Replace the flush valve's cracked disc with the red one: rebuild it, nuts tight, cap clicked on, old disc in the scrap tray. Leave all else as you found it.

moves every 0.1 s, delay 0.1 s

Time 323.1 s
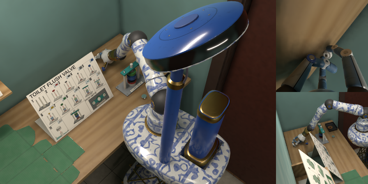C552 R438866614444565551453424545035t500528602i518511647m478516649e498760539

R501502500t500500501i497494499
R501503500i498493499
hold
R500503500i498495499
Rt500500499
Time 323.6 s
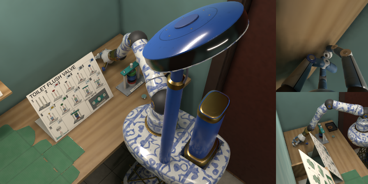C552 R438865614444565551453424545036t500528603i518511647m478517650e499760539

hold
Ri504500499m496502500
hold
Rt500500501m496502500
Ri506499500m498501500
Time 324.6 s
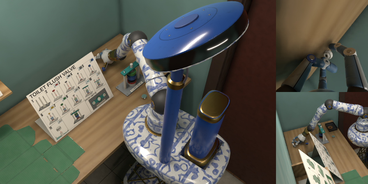C552 R438866614444565551452424545045t500529602i528514648m474519650e498760539

Ri502504500
Rt500498502i498502499
Rt500499503i497500499
Rt500499501i497499500
R500500500t500499499i498499500
R500495500t500500499
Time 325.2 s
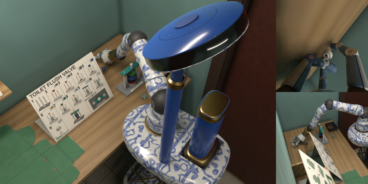C552 R438866614445566551452425545046t500528603i529518648m475519650e498760539

R498490502t500500498
R493489507t500501500m499499499
R490491512t500501501i501500499m496499499
R493496515
R499499517m496500499
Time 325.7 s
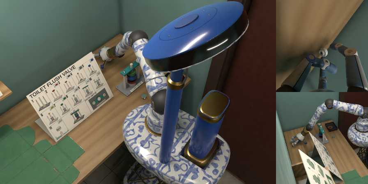C552 R435862616445566551452424545046t500528601i528517648m474518649e500760539

R504501516500499500500
R507502514
R507501508m500499499
R506501501
R504500498
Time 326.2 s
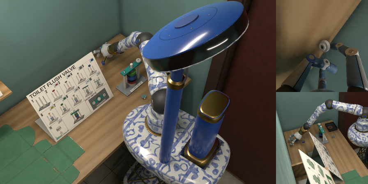C552 R437863623445566551452425545049t500529602i529517647m470518648e509767543

R504500497m500500499
R504500497
R505500498
R505500498
R505500498
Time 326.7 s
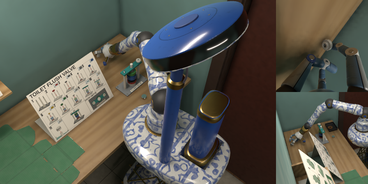C552 R440863622444566551452424545048t500529602i529517647m471517646e509765543

R504500497
R504500498
hold
hold
hold
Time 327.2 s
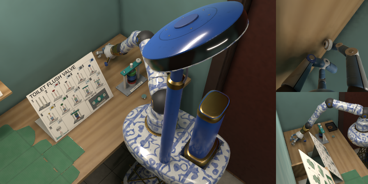C552 R442863621444566551452424545048t500528602i529517647m470517646e509763543

hold
R500498499t500498504i498498500m503498500
R499490496498498499500t500469535i495497500m506496500
R497484492497495497500t500446543i497498500m504498500
R494491489497492496500t500453531m502499500e560527512
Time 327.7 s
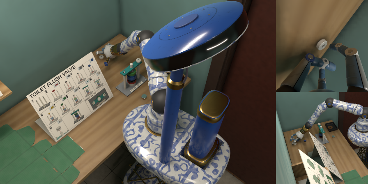C552 R441862621444566550451425545040t500521615i527516647m473516646e511762543

R496490495498492496500t500471511e567550512
R502489501498493497500t500482506e549542505
R503492501498493497500t500484505e524527501
R499497495498492497500t500491502
R498499493497491496500t500493501
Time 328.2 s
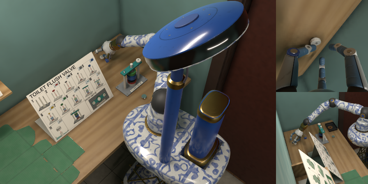C552 R441856618444573540440431542042t500472646i526515647m475515646e534777547

R497498490496486492500t500501500
R496498487494481488500t500504499
R495498484494478486500
R494498483495478486500
R494498482496478485500t500501500
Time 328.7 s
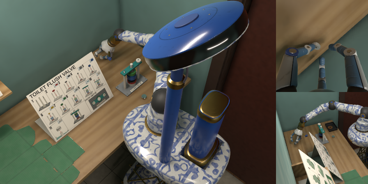C552 R440856612449584518421446527043t500470647i526515647m475515646e529782547

R495499482498478485500
R495498483499478484500
R495498483500478484500
R494498482502478484500
R494499482503478484500e467498492
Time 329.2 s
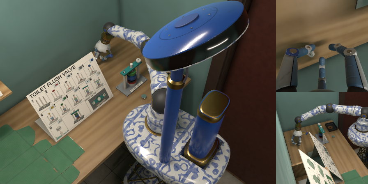C552 R438855602470595498405470493043t500471646i526515647m475515646e512781545

R494499482504478484500
R494500483505479485500
R496499485505483488500
R498499489504488492500
R499500494502493496500
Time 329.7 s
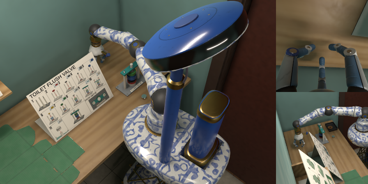C552 R436855593496600498410495457043t500471647i526515647m475515646e499778542

hold
hold
hold
B503495500
B508483500
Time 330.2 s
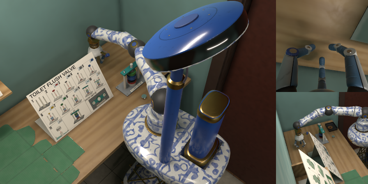C552 R436855591499600500413499451043t500471647i526515647m475515646e498777541

B515469500
B520460500
B520459500
B517464500
B511477499
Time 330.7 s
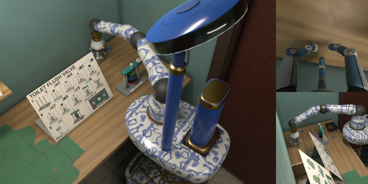C552 R438855609499600500413499451043t500471647i526515647m475515646e501777558

hold
hold
hold
hold
R499506495
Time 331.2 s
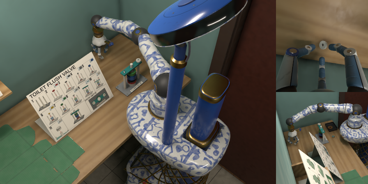C552 R440855615499600500413499451043t500471647i526515647m475515646e502777565

R497510489
R496510489
R494506492500500499500
R492503494
R492501496
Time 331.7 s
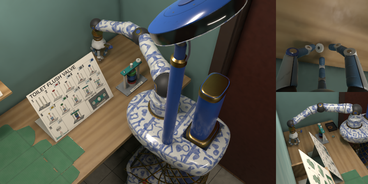C552 R438859611500600500413500451043t500471647i526515647m475515646e503778565

R494500498
R495500498
R495500498
R496500498
R501498501
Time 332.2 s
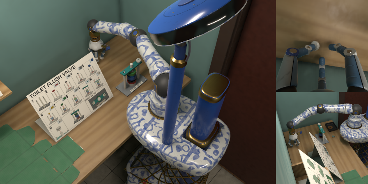C552 R435859610500600500413500451043t500471647i526515647m475515646e499779564

R506496504
R510495507
R510496507
R507497504
hold
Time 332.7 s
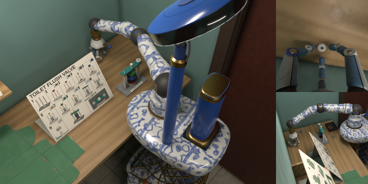C552 R438858612500600500413500451043t500471647i526515647m475515646e501778564

hold
hold
R498500499
R497502498
R498507498
R499512499
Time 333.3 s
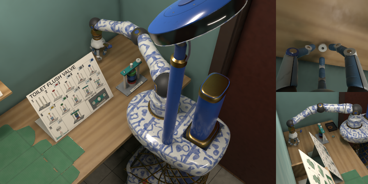C552 R438858612500600500413500451043t500471647i526515647m475515646e501777564

R500514500
R500513500
R500508500
hold
hold
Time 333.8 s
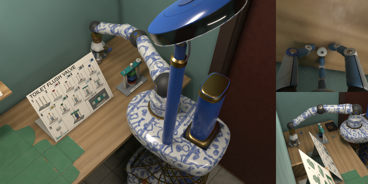C552 R437863611500600500413500451043t500471647i525514647m475514646e500781564

R500500500
R500498500
hold
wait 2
Rt500505500i495497500m504498500
hold
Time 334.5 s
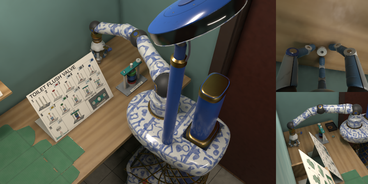C552 R437863611500600500413500451043t500471647i526515647m475514646e500780564

Rt500505500i495497500m504498500
Rt500505500i495497500m504498500
Rt500504500m504498500
Rt500504498i494497497m506497498
Rt500514494i481490490m518490491
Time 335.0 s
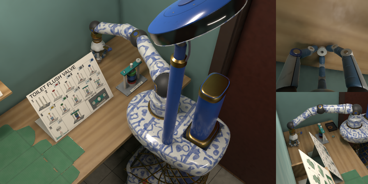C552 R437863611500600500413500451028t500479647i519510647m481511647e500780564

Rt500503499i496498498m503498498
Rt500510496i487493494m513492494
Rt500518491i477487486m522487486
Rt500520490i475485484m525486484
Rt500519491i477487486m523487486
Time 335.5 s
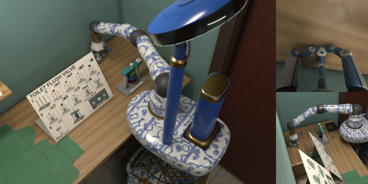C552 R437863611500600500413500451022t500481646i516509645m483510645e500780564

Rt500517491i479488487m521488487
Rt500515493i481489489m519489489
Rt500514493i482490490m518490490
Rt500513494i483490491m517490491
Rm516490491
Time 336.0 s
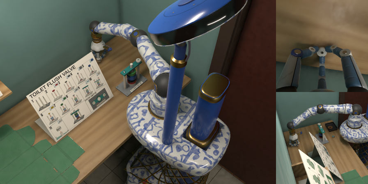C552 R437863611500600500413500451021t500481646i516509646m484510645e500780564

Rt500512494i484491491m515491492
Rt500511495
Ri485491492m514491493
hold
R500496500i486492492m513492493
R500489500t500510495i486492493
R501488500i487492493
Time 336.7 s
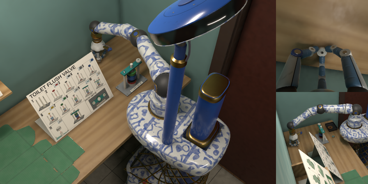C552 R437863611500600500413500451022t500481646i516509646m483510646e500780564

hold
R500498500t500511495i486492492
Rt500512495i484491492m515491492
Rt500513494i484491491m516491491
R501492499500498500500e506498501
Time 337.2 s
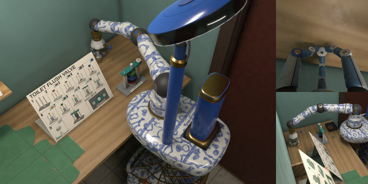C552 R438859612500600500413500451022t500481646i516509646m483510646e501778564

R503478497500496500500
R509464496500492500500
R515454494500489500500
R521451493499486500500m515491492
R527452493499484500500e534469502
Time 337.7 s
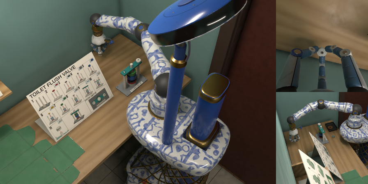C552 R441846610500600501418500442022t500481646i516509646m484510645e508769566

R534456494499482500500e539472501
R539460493499481499500e543474498
R542464493499481499500e542476496
R544466494499481499500e542478494
R540470495499482499500e537482492
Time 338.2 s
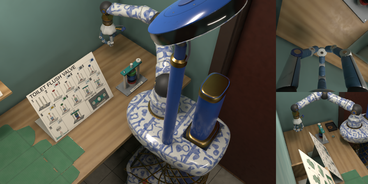C552 R458823606500600501441500420022t500481646i516509646m483510645e529753565

R532476495499486499500e529488493
R521485497499491500500e518492495
R510493499e508496498
R503498500499499499500
R500500500
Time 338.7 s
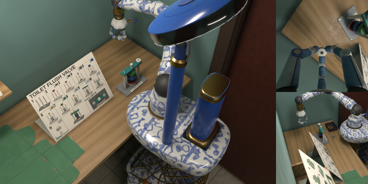C552 R472813604499600500459500409022t500481646i516509646m483510645e543747562

hold
B499502500
B494506500
B488512500
B482519500
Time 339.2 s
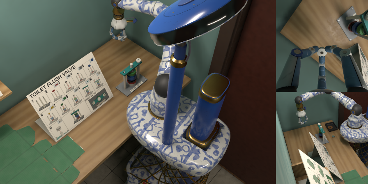C552 R472813603500600500459500409022t500481646i516509646m483510645e542747561

B477525500
B472529500
B469533500
B466536500
B465537499
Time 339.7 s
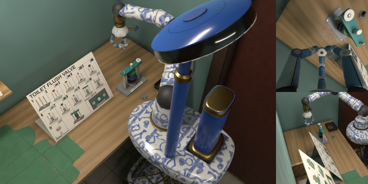C552 R475813587500600500459500409022t500481646i516509646m483510645e544747543

B465536499
B467535500
B470532500
B474527500
B479522500
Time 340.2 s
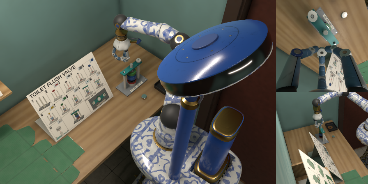C552 R478813559500600500459500409022t500481646i516509646m483510645e548747518

B484517500
B491510500
hold
hold
hold
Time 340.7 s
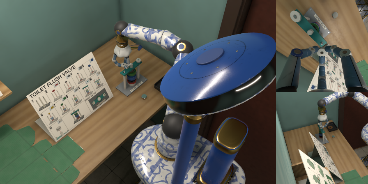C552 R480813549500600500459500409022t500481646i516509646m483510645e549747507

hold
hold
hold
Re498495498
Re494483493
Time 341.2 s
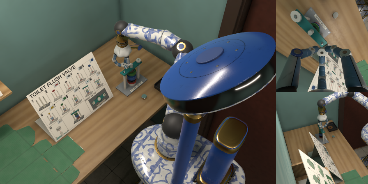C552 R480813550500600500459500409022t500481646i516509646m483510645e549747507

R500500499e489474488
Re486471485
R501500500e484473485
Re483475485
R501499500e485481488
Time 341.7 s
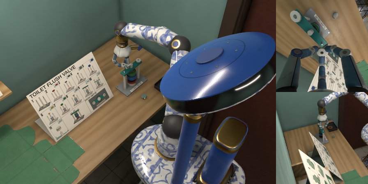C552 R480813550500600500459500409022t500481646i516509646m483510645e544735502

Re491490493
hold
hold
R500501500i485490491m514491492
R500507499
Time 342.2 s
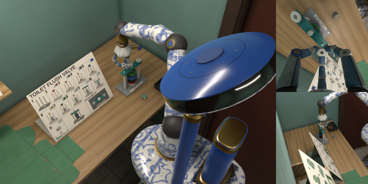C552 R480813550500600500459500409022t500481646i516509646m483510645e540730498

R500514499
R500515499
R500512500
R501509500
R501508500
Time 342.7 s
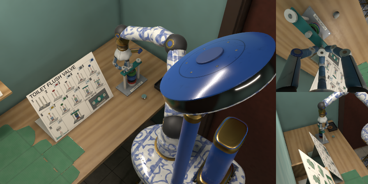C552 R480819549500600500459500409022t500481646i516508646m483510645e539732499

R500506500
R499505500
R500505500
R500504499
R500503500i484491491m515490492
